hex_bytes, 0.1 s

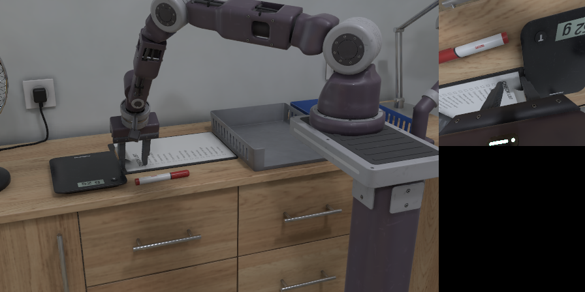R -223 533 1278, -14 90 42, -94 1 -34, 46. Camera 556, 0 36 93, 100 0 0

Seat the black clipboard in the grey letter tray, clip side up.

7FB832802800800800938
